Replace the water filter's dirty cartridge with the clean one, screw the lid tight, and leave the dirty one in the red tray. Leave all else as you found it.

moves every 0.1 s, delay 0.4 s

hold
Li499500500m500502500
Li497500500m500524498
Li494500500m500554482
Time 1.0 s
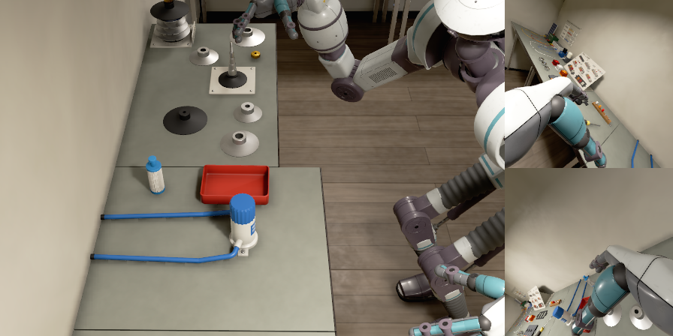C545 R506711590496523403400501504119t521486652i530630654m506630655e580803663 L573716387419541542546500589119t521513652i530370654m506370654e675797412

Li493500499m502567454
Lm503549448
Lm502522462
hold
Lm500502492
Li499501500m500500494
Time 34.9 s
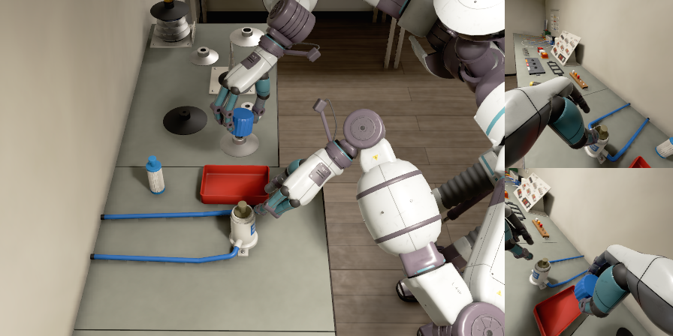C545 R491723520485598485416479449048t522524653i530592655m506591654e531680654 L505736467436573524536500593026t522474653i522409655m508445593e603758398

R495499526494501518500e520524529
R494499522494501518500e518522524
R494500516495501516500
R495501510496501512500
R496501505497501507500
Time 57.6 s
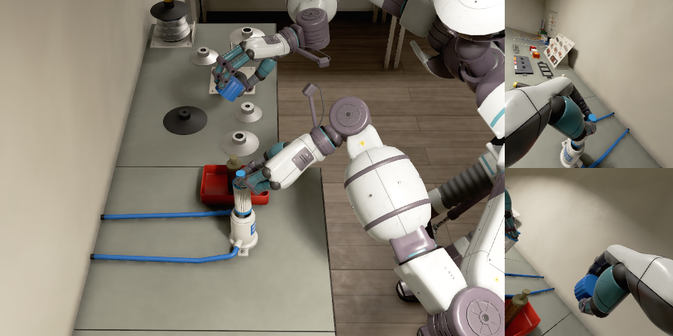C545 R484720545436571471440430462048t521523653i529592654m506592655e550702687 L494725472427562528536500593001t522458653i524427654m509445578e597744396

L500500500
hold
L500502500
L499503501
L499505501
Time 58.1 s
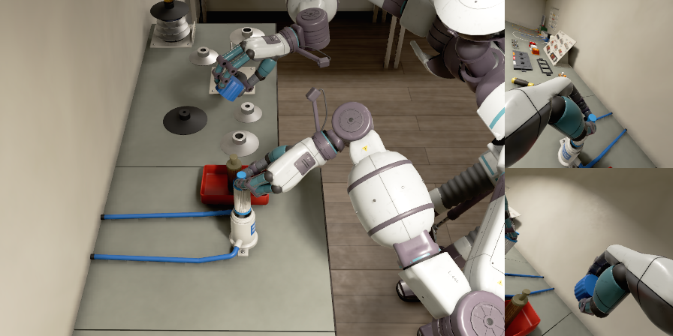C545 R484720545436571471440430462048t521523653i529592654m506592655e550702687 L494726472425559530536498593001t522458653i524427654m509445578e599746395

L499506500
L500507500
L500507500
L500505500
hold
Lt501491497
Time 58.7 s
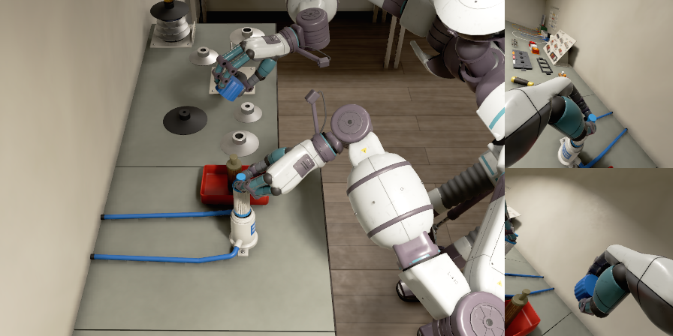C545 R484720545436571471440430462048t521523653i529592654m506592655e550702687 L494728472425559530536498593001t522458653i524427654m509445578e600747395

hold
L501502500
L500512500
L500524500e510508497
L500532500e513510497
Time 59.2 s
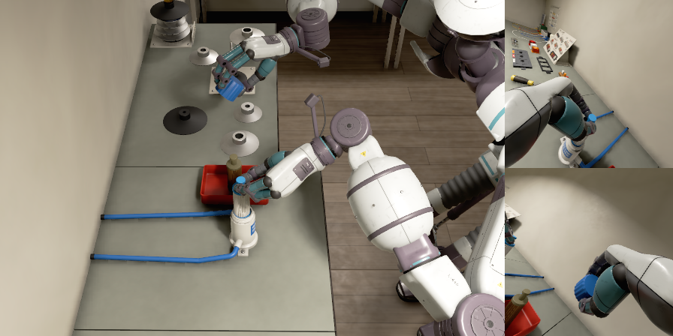C545 R484720545436571471440430462048t521523653i529592654m506592655e550702687 L494730472425559530536498593001t522458653i524427654m509445578e600748395

L500533500e513513498
L500529500e511512499
L500524500
L500516500
L500511500t501494498i501504499
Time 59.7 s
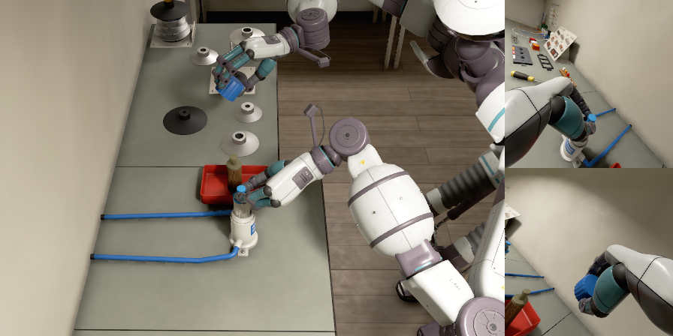C545 R484720545436571471440430462048t521523653i529592654m506592655e550702687 L494739472425559530536498593001t522457653i524427654m509445578e604751395

Lt500498500i500501500
Lt500501500i500499500
L500502500
Lt500501500i500498500
Lt500501500i499498500
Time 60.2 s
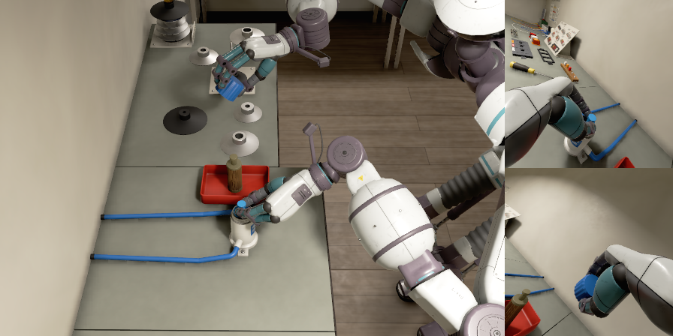C545 R484720545436571471440430462048t521523653i529592654m506592655e550702687 L494750472425559530536498593001t522458653i524427654m509445578e608756394

Lt500504500i499496500
Lt500509500i498491500m500501503
Lt499513500i497486501m500500505
Lt499514500i497485501m500503507
Lt499507500i497486501m500501508
Rt503531492i500480496m500490497 Lt500500501i500499500m500500508
Lt500497501i500504500m500499507
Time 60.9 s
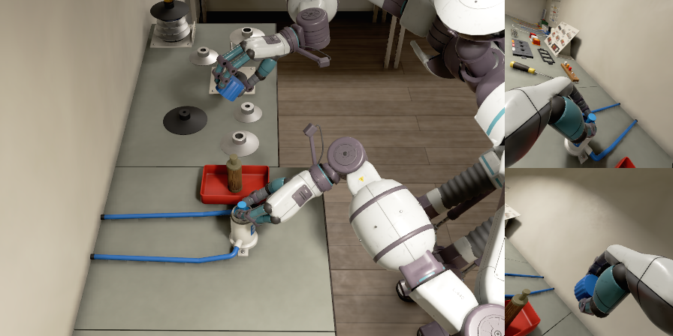C545 R485720545436571471440430462048t521523653i529592654m506592655e550702687 L494750472425559530536499593008t522463653i524423654m509445580e608756394

Lt500497500
Li500503500
hold
Li500501500
L501499499t500502500i500498500
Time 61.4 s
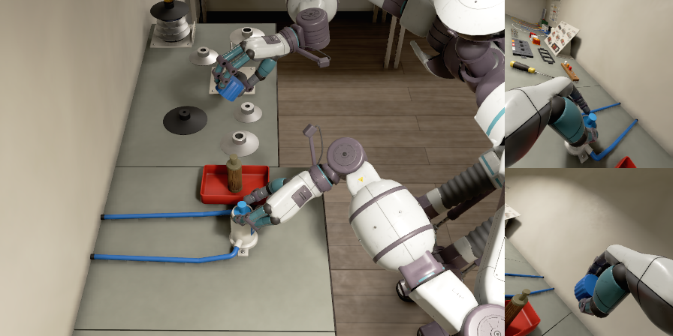C545 R485720545436571471440430462048t521524653i530592654m506591655e550702687 L494750472425559530536498593021t521471654i522412655m509446592e608756394

R501499497502500496500 L509493495500500499500t500505500i499495500
R503499493504499492500 L517485489499500498500
R505499486505499488500 L525478480498499497500e520478484
R506500482506499485500 L528475473498499496500e527471480
R506500479506498483500 L528475467499499496500
R505501476506498482500 L527476465499499496500
R504502472506499483500e481473468 L526477464499499496500
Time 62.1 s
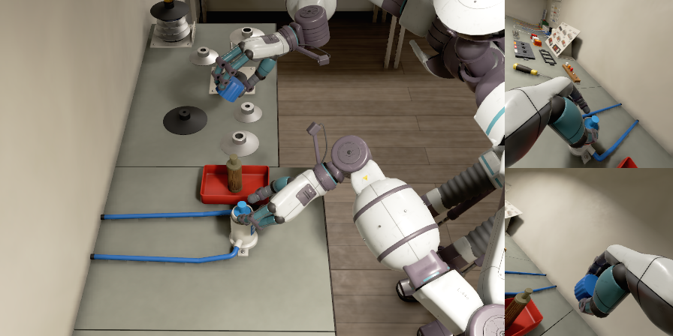C545 R485720544440575472436434460048t521524653i530592655m506591655e549699686 L497748470426560529535498594025t521473653i522410655m509446593e611754393

R503503468507499483500 L525477463499499497500
R503503463507499483500 L523477461499499497500
R502504458506498483500 L523478460498499497500e550466489
R501506453506498484500 L522479460498499497500e551465492
R500507450506499485500 L521479460499499497500e552465495
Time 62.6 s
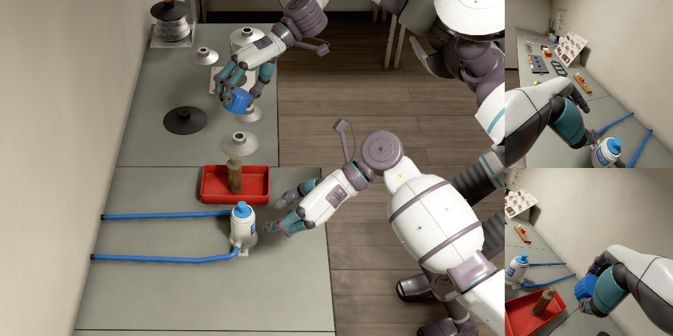C545 R489722533465592480422460452048t521524653i530593655m506591655e541687673 L511735453429565526533499594026t521474653i522409655m509446593e629739383

R500508447505499488500 L521479459499500497500
R499509447504499491500e482493443 L520479460499499497500
R499510448504499494500 L517483468499499497500
R498510449503499496500 L512488477499499498500
R498513450503499499500 L506494487
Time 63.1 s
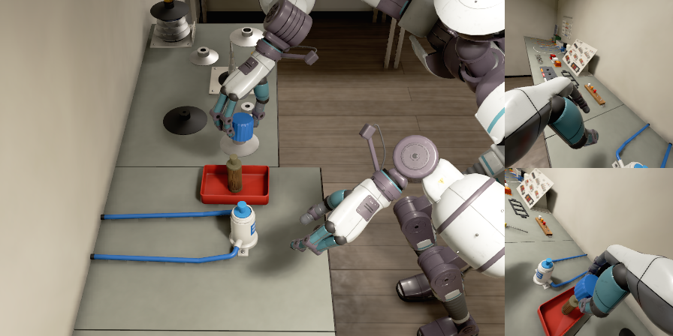C545 R491725511495599491416491447048t521524653i530593655m506591655e528678646 L523724432432570523531499595026t521474653i522409655m509446593e654722378

R499514452502499502500
R502514461501499505500e497499461
R502513473500499506500e499499475
R502507487500499505500
hold
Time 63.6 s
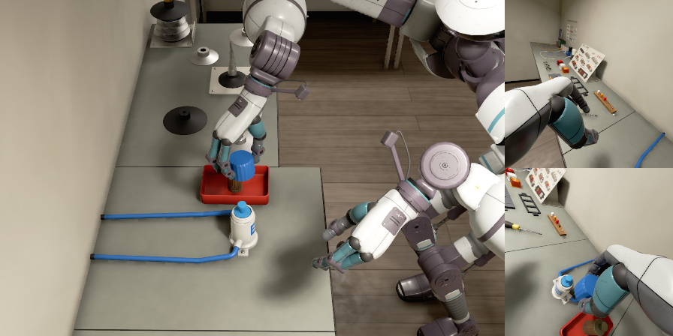C545 R491730484506600498416504445048t521524653i530593655m506591655e520676616 L531717418435573521530500595026t521474653i522409655m509446593e671711379

hold
hold
R500512500
R500522500
R500526500500500499500
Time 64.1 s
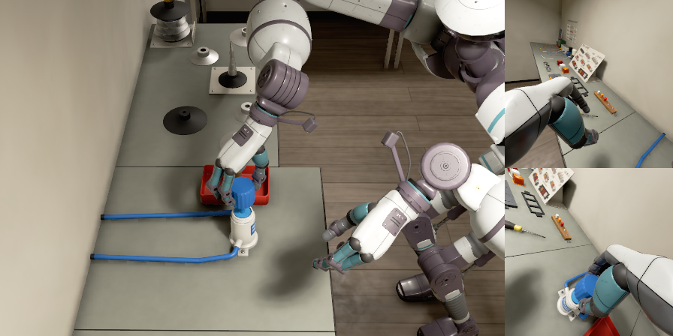C545 R492735472500600500417500444048t521524653i530593655m506591655e519676603 L531716417435573521530500595026t521474653i522409655m509446593e671711379

R499520500
R500516500
R500510500
R500505500
hold
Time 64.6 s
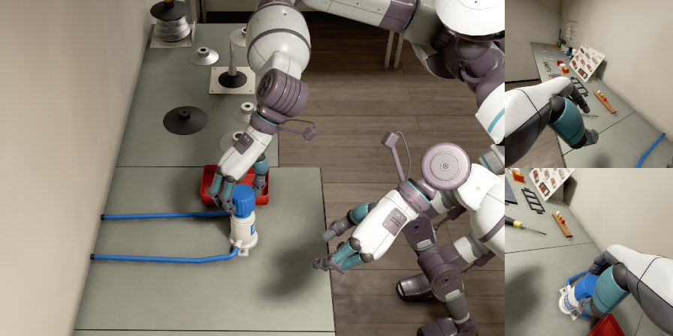C545 R491742472500600500417500444048t521524653i530593655m506591655e518680603 L531717417435573521530500595026t521474653i522409655m509446593e671711379

hold
hold
R500501500500509500500
R500502500500519500500
R500502500500534499500e506483469
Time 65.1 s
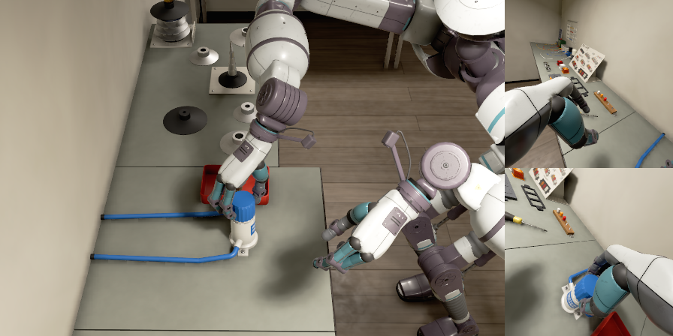C545 R492747472500600500417500444048t521523653i530592655m506591655e517682603 L531716418435573521530500595026t521474653i522409655m509446593e671711379

R499502500500548499500
R500502499501555500500
R500502500502556500500
R500502500502556499500
R500502500501556499500
